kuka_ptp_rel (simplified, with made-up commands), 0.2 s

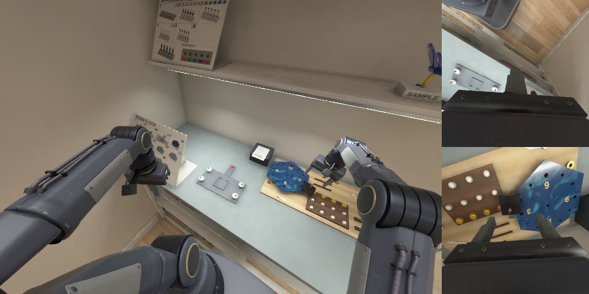R joints -22 58 -28 54 11 68 13, 647 -109 127, 10 13 -99, 18 97 14, 80. L joints 26 -33 -5 121 -20 82 -1, 167 376 254, 0 0 -100, -48 88 0, 0. Torso joints 535. Base. Head 32 41. Camera 44 45 697, 64 40 -66, 53 -85 0

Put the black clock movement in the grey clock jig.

R: PTP_REL {A1 0.13, A2 0.04, A3 0.00, A4 -0.19, A5 0.02, A6 0.12, A7 -0.09}
R: GRIP(79.6)
